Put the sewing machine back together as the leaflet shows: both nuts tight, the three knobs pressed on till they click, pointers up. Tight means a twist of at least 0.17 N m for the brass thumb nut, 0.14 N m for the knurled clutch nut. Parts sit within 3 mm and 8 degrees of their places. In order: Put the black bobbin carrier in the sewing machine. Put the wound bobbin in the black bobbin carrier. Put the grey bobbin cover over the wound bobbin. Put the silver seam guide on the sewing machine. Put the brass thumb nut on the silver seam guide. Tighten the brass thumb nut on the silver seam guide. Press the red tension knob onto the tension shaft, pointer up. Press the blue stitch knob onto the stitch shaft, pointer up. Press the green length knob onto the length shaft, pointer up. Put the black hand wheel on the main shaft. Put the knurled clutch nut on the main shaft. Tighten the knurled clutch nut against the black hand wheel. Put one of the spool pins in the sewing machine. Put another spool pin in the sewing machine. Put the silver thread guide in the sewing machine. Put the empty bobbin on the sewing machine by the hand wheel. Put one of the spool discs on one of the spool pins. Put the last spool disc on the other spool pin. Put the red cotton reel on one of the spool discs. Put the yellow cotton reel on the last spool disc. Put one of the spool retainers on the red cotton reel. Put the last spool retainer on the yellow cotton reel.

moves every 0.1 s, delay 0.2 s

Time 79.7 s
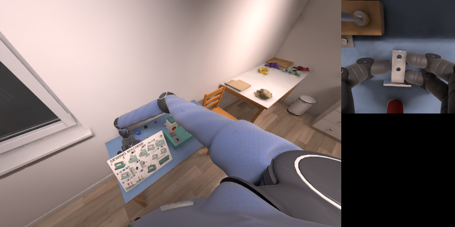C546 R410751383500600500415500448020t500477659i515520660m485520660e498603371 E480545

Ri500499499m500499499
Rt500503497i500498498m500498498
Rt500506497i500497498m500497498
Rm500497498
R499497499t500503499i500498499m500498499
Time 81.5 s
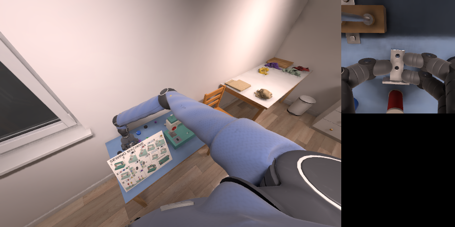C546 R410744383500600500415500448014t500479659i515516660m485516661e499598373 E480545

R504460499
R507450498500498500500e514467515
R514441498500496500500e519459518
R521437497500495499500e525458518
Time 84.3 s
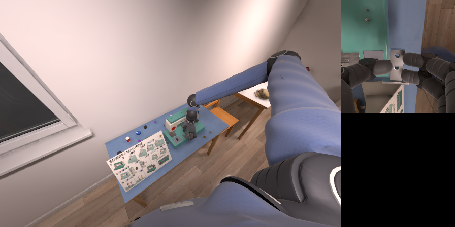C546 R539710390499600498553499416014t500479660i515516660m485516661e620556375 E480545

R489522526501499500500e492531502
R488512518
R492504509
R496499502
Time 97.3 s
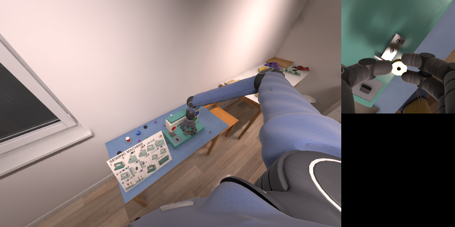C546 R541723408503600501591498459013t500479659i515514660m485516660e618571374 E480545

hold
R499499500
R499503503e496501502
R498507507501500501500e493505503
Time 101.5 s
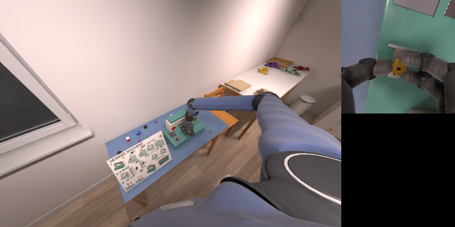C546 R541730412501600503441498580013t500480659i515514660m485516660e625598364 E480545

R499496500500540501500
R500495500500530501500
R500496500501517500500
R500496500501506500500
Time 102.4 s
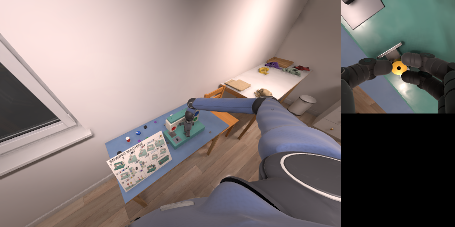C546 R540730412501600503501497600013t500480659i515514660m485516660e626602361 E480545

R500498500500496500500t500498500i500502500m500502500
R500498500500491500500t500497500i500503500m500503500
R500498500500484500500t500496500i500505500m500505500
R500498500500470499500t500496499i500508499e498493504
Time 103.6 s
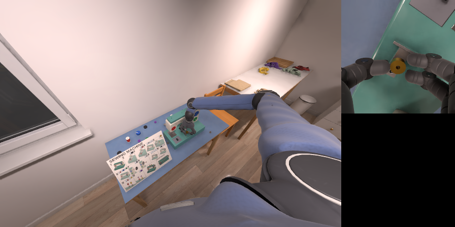C546 R541730412501600503405500531024t500476659i515523660m485522660e624594366 E480545

R500498499499451498500e494490507
R499498500499452498500
R499498499500452499500
R500499498500451499500e496491505
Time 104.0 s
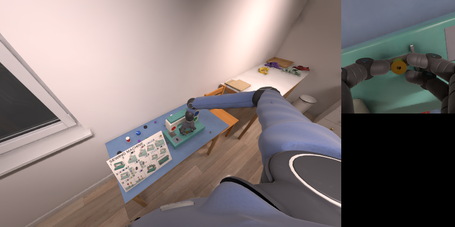C546 R540730413501600503409502459024t500476659i515523660m485522660e622590368 E480545

R500498499499450499500
R499497499499449498500
R499498499500450498500e494490506
R498498499500450499500
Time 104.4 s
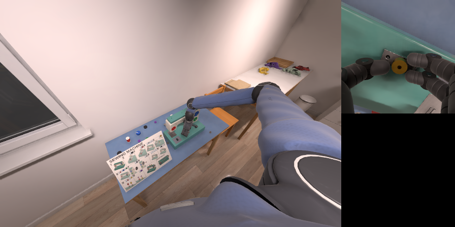C546 R541730413501600503460503408024t500476659i515523660m485522660e621585370 E480545

R499498499499449499500
R500499498499449498500e492489507
R500498499500450498500
R499498499499450499500
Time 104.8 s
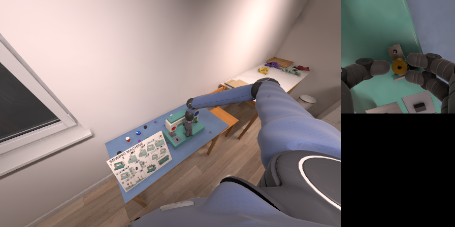C546 R540730413501600503534502406024t500476659i515523660m485522660e618580373 E480545

R499498498499458499500e494490505
R500498499500467499500
R499498499500481499500
R500498499500493500500
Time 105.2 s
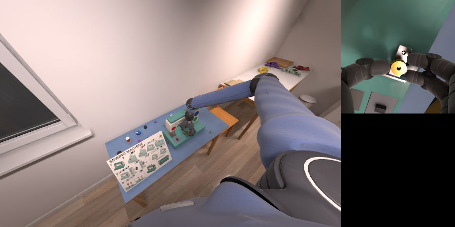C546 R540730412501600503586500448024t500476659i515523660m485522660e616575375 E480545

R500498499
hold
Rt500502500i500497500m500497500
R499498499500501500500t500505500i500495500m500495500
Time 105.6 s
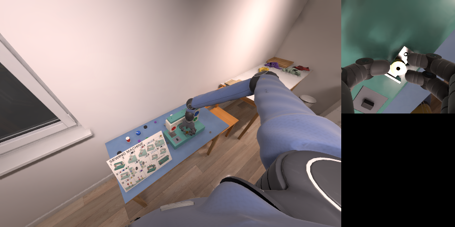C546 R540730412501600503591500459024t500476659i515523660m485522660e616575375 E480545

R498498500500502500500i500495500m500495500
R499498500500502500500t500499500i500495500m500495500
R500498499500502500500i500495500m500499500
R500499499500503500500i500495500
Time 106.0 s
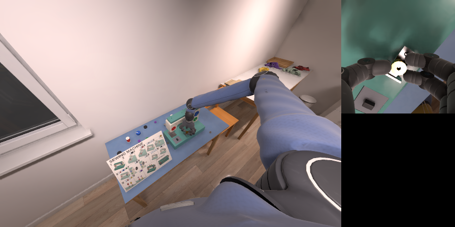C546 R540730413501600503590500457017t500479659i515518660m485519661e616575375 E480545

R499499499500505500500i500495500
R498498499500508500500i500495500
R499498499501512500500t500503499i500499499m500498499
R499499499501526500500t500505498i500498498m500496498
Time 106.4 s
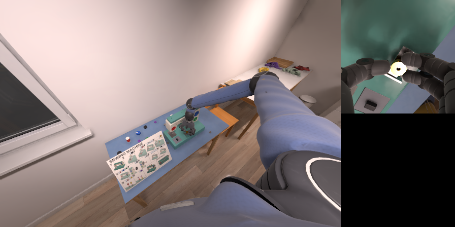C546 R540730413501600503588500452017t500477659i515513661m485518661e616576375 E480545

R499499499501541501500t500507497i500496497m500494497e504510496
R499498499501548501500i500496497m500494497
R498498499501550501500t500505498i500495497m500493497
R498498499501551502500
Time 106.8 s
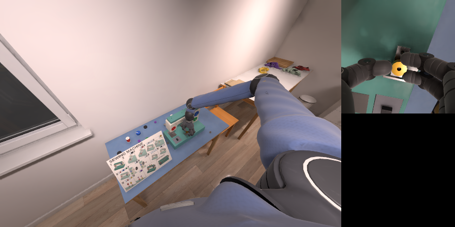C546 R540730413501600503557502418013t500480658i515513660m485518660e618579373 E480545

R498498499501551502500e504512495
R498498500501551501500
R497498500501550501500
R497498500501551501500
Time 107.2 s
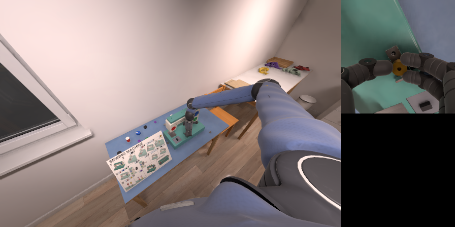C546 R541730413501600503486503401012t500480658i515512660m485518660e620584371 E480545

R498498501501551501500e502510496
R498498501501550502500
R498498501501551502500
R498498501501551501500
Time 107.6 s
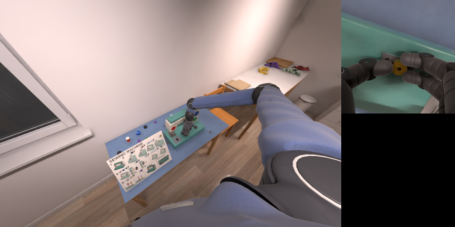C546 R541730412502600503422503438012t500481658i515512660m485518660e623589368 E480545

R498498502501551501500e500509497
R498498502501550501500
R499497502500549502500
R499498502500549502500
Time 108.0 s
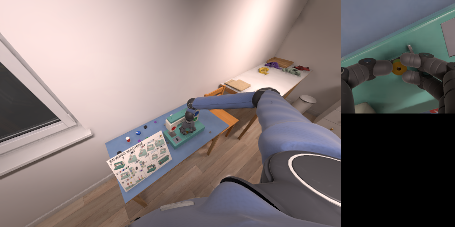C546 R541730412502600503400501508012t500480658i515512659m485517660e624594366 E480545

R500498502501549501500e501509496
R500497501501549501500
R500497501501549501500t500506498i500497499m500495498
R500498501501548501500
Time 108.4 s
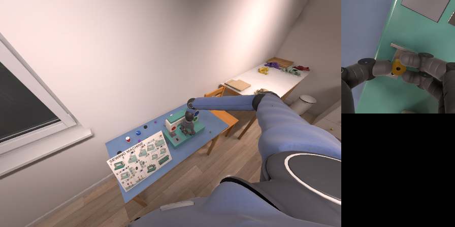C546 R540730412502600503431499572012t500479658i515512659m485516660e625598364 E480545

R500498501501541501500e502506496
R501498500501533501500
R501498500500520501500
hold
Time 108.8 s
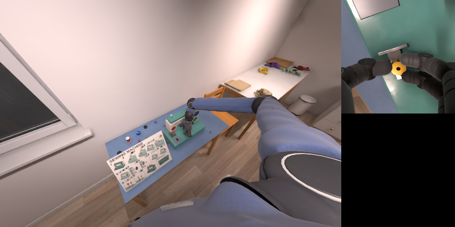C546 R540730412502600503489497599012t500479658i515512660m485517660e625602362 E480545

R501498500
R501498500501500500500
hold
Rt500505498m500495498
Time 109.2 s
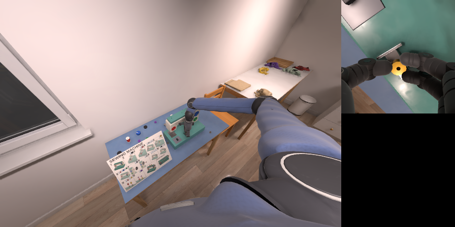C546 R540730412501600502501498600012t500480658i515512660m485517660e626602362 E480545

Rt500502499i500499499m500498499
R501498500500499500500t500499500i500501500m500501500
R501498500500498500500t500498500i500502500m500502500
R501499500500497500500t500497500i500504500m500503500
R501499499500492499500t500496500i500505500m500504500
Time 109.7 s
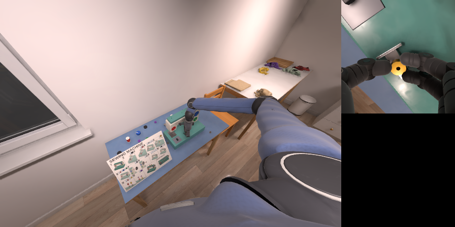C546 R540730412501600503500497600015t500478658i515513660m485518661e626602362 E480545

R501499499500486499500t500496501i500510500m500504500
R500498499500474499500t500498500i500510499
R500498499500460499500t500502500i500506499e499492504
R500498499500453499500i500501500
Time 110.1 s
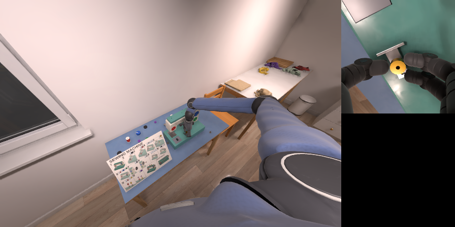C546 R541730412502600503477498597026t500474659i515521660m485522661e625601362 E480545

R500498499499452499500
R500498500499452499500e497490506
R500498500499451499500
R499498500500451498500
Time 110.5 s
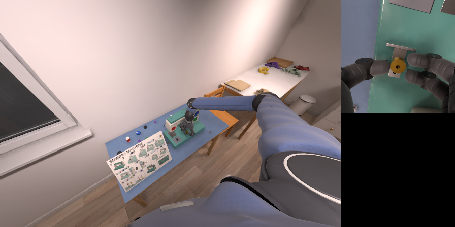C546 R541730412501600503419499559024t500476658i515523660m485522661e625597364 E480545

R499499499500452498500
R499498499499452499500e496490506
R500498498499452499500
R499497499500452499500
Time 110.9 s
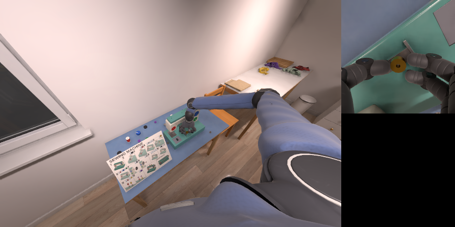C546 R541730413501600503401502489024t500476658i515523660m485522661e624592367 E480545

R500498499499452498500e495490506
R499498500499451498500
R498499499499450498500
R499498499500450499500e494490506
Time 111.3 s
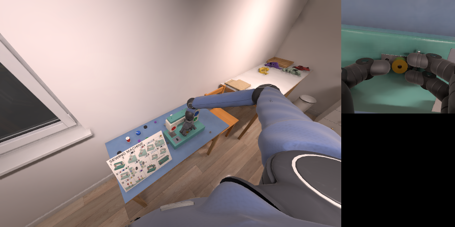C546 R541730413501600503433503426024t500476658i515523660m485522661e622588369 E480545

R499498499500450499500
R499498499500449499500
R499499498499450498500e494490506
R499498499499450498500
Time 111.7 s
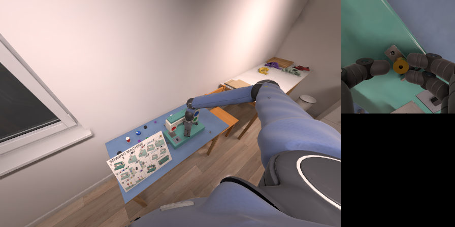C546 R540730413501600503503503400024t500476658i515523660m485522660e620583371 E480545

R499498499499449498500e492488507
R500498498499450499500
R499497498500456499500
R500498498500465499500e493493505
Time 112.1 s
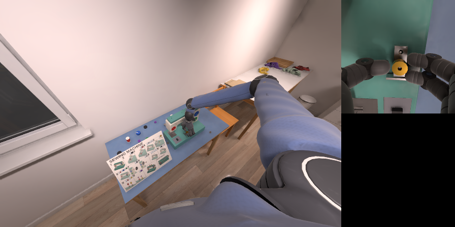C546 R540730413501600503571501429024t500476658i515522660m485522660e617578374 E480545

R499498499500478499500
R500498499500491500500
R500498499500498500500
hold
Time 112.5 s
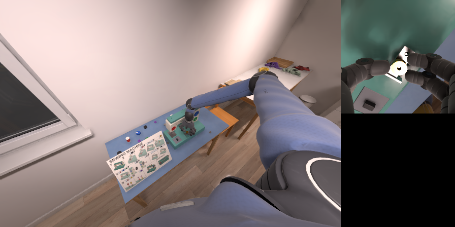C546 R540730412501600503591500458024t500476658i515523660m485522660e615575375 E480545

Ri500499500m500499499
R499498499500501500500t500505500i500495500m500494499
R498499498500502500500m500495500
R498499497500502500500i500495500m500495500
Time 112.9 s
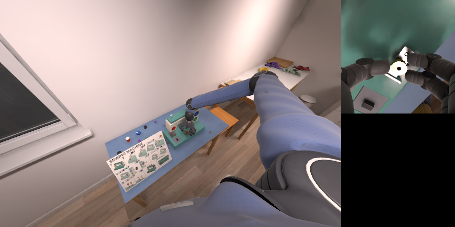C546 R540730413501600503591500458022t500477658i515521660m485521660e615575376 E480545

R499498498500502500500t500498500i500495500m500501500
R500498498500503500500t500499500i500499500m500499500
R499499499500504500500t500502499i500499499m500497499
R499499499500507500500t500505497i500498498m500495498
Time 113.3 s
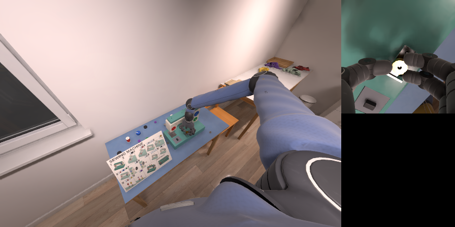C546 R540730412501600503589500455017t500478659i515517660m485519660e615575375 E480545

R499498499501511500500t500503499i500499499m500497499
R499498499501523501500t500502499i500498499
R499498499501538501500t500502499e504510496
R499498499501547501500t500503498m500497498
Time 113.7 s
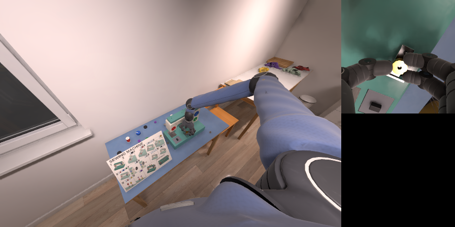C546 R540730412501600503578501438015t500480658i515517660m485518660e617577374 E480545

R499498499501550501500t500504498i500497498m500496498
R499499498501550502500i500496498e504513495
R499499498501550502500m500496498
R498498499501550501500
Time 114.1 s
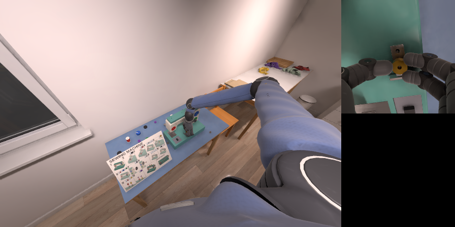C546 R540730412501600503517503402014t500480658i515517659m485517660e619582372 E480545

R498498499501551501500
R498498499501551502500e503512495
R498498499501550502500
R498498499501550501500
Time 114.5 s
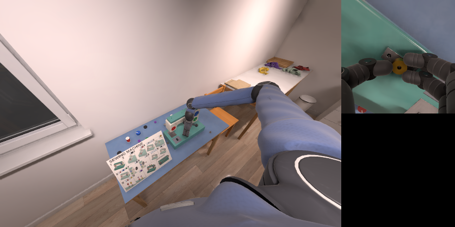C546 R540730412501600503445503417014t500480658i515517659m485517660e621587369 E480545

R498498499501550501500
R497498499501550502500e503510495
R498498499501550502500
R498498499501550501500
